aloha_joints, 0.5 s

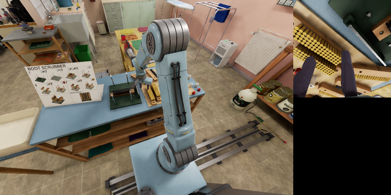R joints -2 28 1 111 -14 48 26, 524 26 126, 0 0 -100, 57 82 0, 44. Torso joints 484. Base. Head -19 52. Camera 12 161 665, 59 -20 -78, -32 -95 0
[-0.036, 0.484, 0.025, 1.938, -0.238, 0.841, 0.459, 0.60, 0.484, 0.000, 0.000, 0.000, -0.328, 0.901]

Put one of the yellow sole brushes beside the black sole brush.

[0.229, 0.439, 0.143, 2.120, -0.285, 0.684, -0.105, 0.60, 0.484, 0.000, 0.000, 0.000, -0.329, 0.900]
